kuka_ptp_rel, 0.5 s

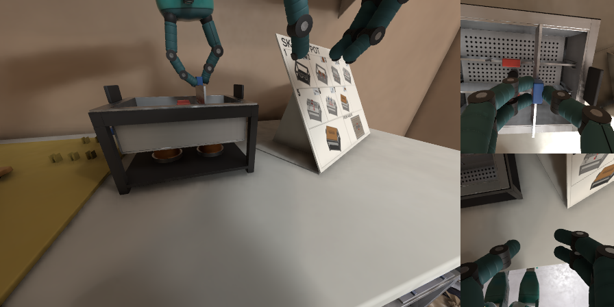R joints 114 75 -61 135 -77 94 -2, 375 -160 216, 20 0 -98, 0 -100 0, 40, tips 0 -29 145, 12 28 147, -12 28 147. L joints 120 39 -76 84 -83 85 -12, 542 -18 186, 12 -10 -99, 12 -99 11, 7, tips 0 13 145, 12 -12 147, -12 -12 147. Torso joints 416. Base. Camera 191 -17 179, 89 -17 -43, -19 -98 0

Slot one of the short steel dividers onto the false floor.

R: GRIP(39.8)
L: PTP_REL {A1 -1.28, A2 -0.31, A3 -0.29, A4 -0.37, A5 -0.19, A6 -0.90, A7 -0.45}
L: GRIP(0.0)
